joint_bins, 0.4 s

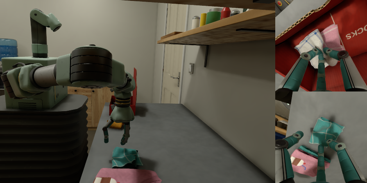R joints 108 43 -114 125 -110 87 -122, 400 -187 91, 0 0 -100, 100 -7 0, 38, tips 0 -61 146, 9 5 146, -9 5 147. L joints 84 80 -91 104 -123 100 83, 401 484 43, 0 -1 -100, 0 100 -1, 1, tips 0 15 147, 5 -2 148, -5 -2 148. Torso joints 302. Base. Camera 386 -898 443, 10 98 -20, 100 -9 4

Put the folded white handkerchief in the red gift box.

128 128 128 128 128 128 128 69 128 128 128 128 128 128 128 128 128 126 128 128 127 127 125 129 33 128 128 128 128 128 128 128 128 128 128 128 128 128
